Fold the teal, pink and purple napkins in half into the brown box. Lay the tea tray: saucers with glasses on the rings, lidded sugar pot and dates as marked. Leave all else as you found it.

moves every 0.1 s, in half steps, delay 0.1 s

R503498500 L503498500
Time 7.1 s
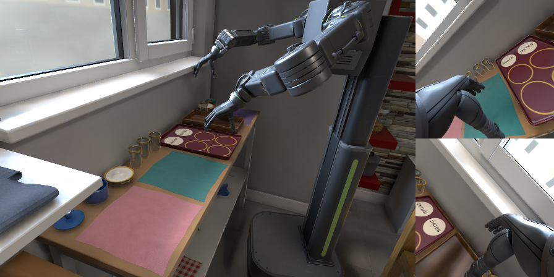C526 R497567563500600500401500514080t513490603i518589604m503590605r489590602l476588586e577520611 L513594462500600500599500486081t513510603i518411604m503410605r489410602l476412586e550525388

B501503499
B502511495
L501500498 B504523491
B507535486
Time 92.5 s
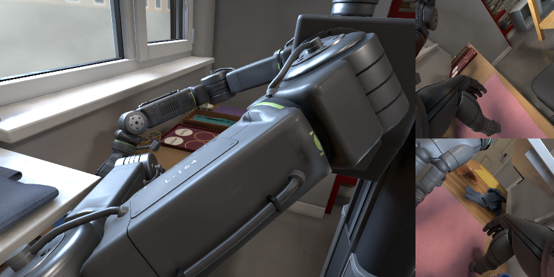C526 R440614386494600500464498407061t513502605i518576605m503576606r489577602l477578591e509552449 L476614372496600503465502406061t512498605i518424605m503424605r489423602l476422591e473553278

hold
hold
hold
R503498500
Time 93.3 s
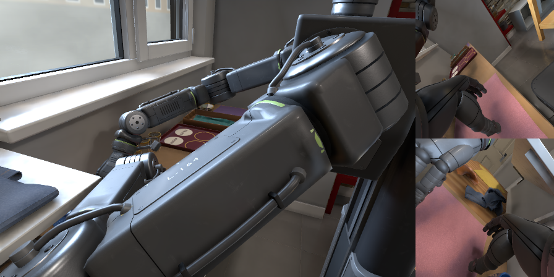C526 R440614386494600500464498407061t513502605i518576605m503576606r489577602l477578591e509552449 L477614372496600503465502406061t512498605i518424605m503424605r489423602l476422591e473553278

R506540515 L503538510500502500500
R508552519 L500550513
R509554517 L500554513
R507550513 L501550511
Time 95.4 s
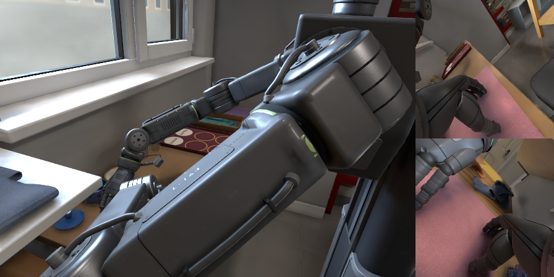C526 R442629389495600501464499407062t512502605i518576605m503576606r489577602l477577591e511560444 L477629375495600503464501407062t511498604i518425605m503424605r489424602l476422591e475560284

R502506501i500496500r500496500 Lt501495500i500505500
Rt501505500i500495500r500495500l500495500 Lt501494500i500505500m500505500r500505500l500505500
Ri500495500r500495500l500496500 L501506498i500505500m500505500r500505500l499502499
Rt501506500i500495500m500495500r500495500l500496500 Lt501493500i500506500r500505500
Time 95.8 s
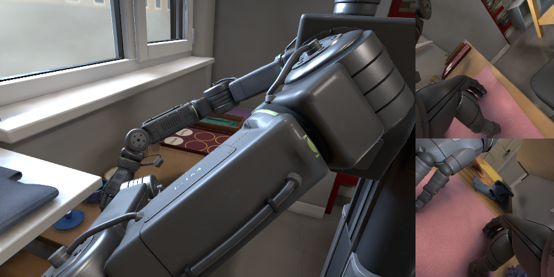C526 R441629389495600500464499407060t512501604i518573605m503575606r489571602l477570592e511560444 L476629375495600503464501407060t512499604i518427605m503426605r489430602l478430593e475560284

Ri500495500r500495500l500496500 L501504498m500505500r500505500
Rt500507500i500495500r500495500l500496500 Lt501497501i500506500m500505500r500505500l500502499
Rt500503501i500495500m500495500r500495500l500496500 Lm500505500r500505500l500505500
Ri500495500r500495500l500496500 L500506500i500505500m500505499r500505500l500506500
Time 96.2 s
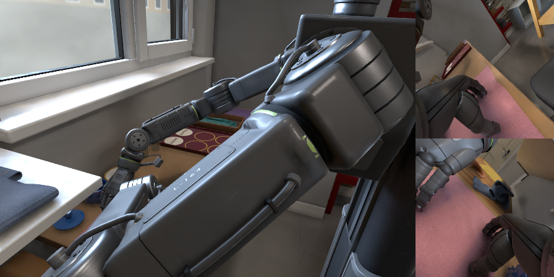C526 R441629389495600500464498407059t512502604i518572605m503574606r489565602l477565592e511560444 L476629375495600503464502407056t512498604i518430605m503429606r489436602l477432591e475560284

Ri500495500m500495499r500494500l500496500 Lt501499500i500505500m500505500r500505500l500506500
Rt500501500i500495500m500495500r500494500l500496500 Li500505500m500505500r500505500l500506500
Rt501500500m500495500r500494500l500495500 L501506498m500505500r500505500l500506500
Rm500495500r500494500l500495500 Lm500505500r500505500l500505500
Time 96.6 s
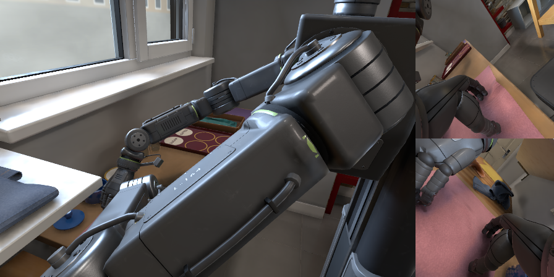C526 R441629389495600500464499407054t512502604i518570605m503567605r489557602l477560592e511560444 L476629375496600503464502407052t512498604i518432605m503436605r489443602l477440591e475560284

Rm500495500r500494500l500495500 Lm500505500r500505500l500505500
Rm500495500r500494500l500494500 L501504498t501499500m500505500r500505500l500505500
Ri499495500m500495500r500494500l500494500 Lm500505500r500505500l500505500
R503508502i499500500m500495500r500494500l500494500 L501506498i500501500m500505500r500505500l500505500
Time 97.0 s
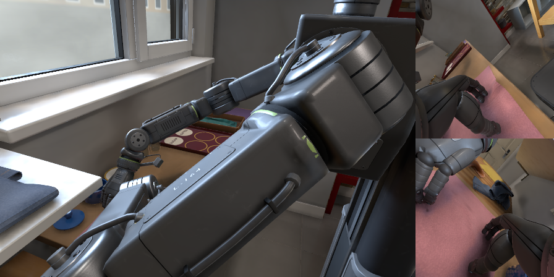C526 R441629389495600500464498407052t512501604i518570605m503562605r489551603l476553592e511560444 L476629375496600504464502407049t512498604i518432605m503442605r489448602l477446591e475560284

Rm500495500r500494500l500494500 Lm500505500r500505500l500505500
R503506502m500495500r500494500l500494500 Lm500505500r500506500l500505500
Rm500495500r500494499l501494500 Li500501500m500505500r500506500l500505500
Rm500494500r500494499l501494500 Lm500505500r500506500l500505500
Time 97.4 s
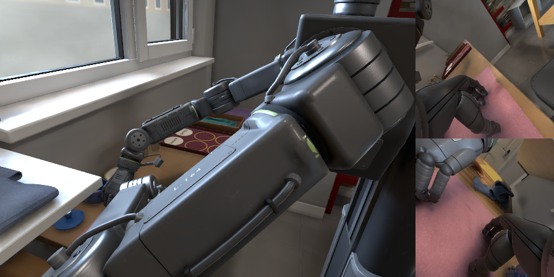C526 R441629389495600500464498407050t512501604i517570605m503557606r489542602l476545592e511560444 L476629375496600504464502407047t512498604i518431605m503447606r489456602l476453592e475560284

Rt501507500i500497500m500498499r500504500l499500500 Lm500504500r500506500l500505500
Rt501523499i500489499m501494498r500517500l500515500 Lt501483499i500507499m500504498r500488500l500490500
Rt503537494i500482497m501490496l500516500 Lt502468496i500514498m501508496
Rt503541490i500478495m501489496r501509500l501510499 Lt504457490i499520496m501511495r501489499l501491500
